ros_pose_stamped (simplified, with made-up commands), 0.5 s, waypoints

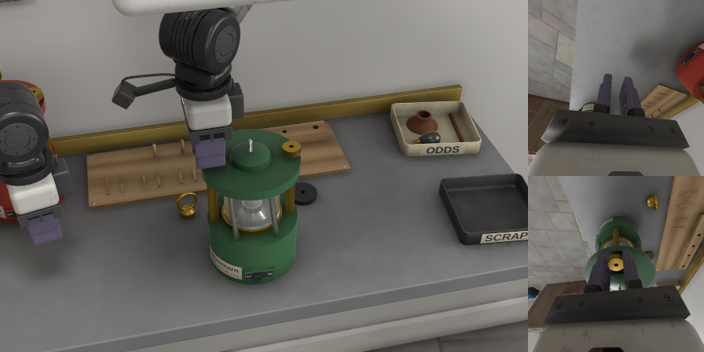R 176 61 200, 0 0 -100, 100 2 0, 22. L 151 290 131, 1 0 -100, 98 21 1, 16. Base. Camera -558 140 786, 74 -16 -65, -21 -98 0
right_pose: {position: {x: 0.1760, y: 0.0613, z: 0.2000}, orientation: {x: -0.702, y: -0.712, z: 0.001, w: 0.001}}
right_gripper: {position: 0.0225}
left_pose: {position: {x: 0.1506, y: 0.2900, z: 0.1307}, orientation: {x: 0.627, y: 0.779, z: 0.001, w: 0.005}}
left_gripper: {position: 0.0165}
base: {forward: 0.0000, left: 0.0000, turn_left: 0.000}

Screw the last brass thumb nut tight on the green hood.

right_pose: {position: {x: 0.1765, y: 0.0612, z: 0.1995}, orientation: {x: -0.873, y: -0.488, z: 0.001, w: 0.001}}
right_gripper: {position: 0.0125}
left_pose: {position: {x: 0.1509, y: 0.2899, z: 0.1308}, orientation: {x: 0.627, y: 0.779, z: 0.002, w: 0.005}}
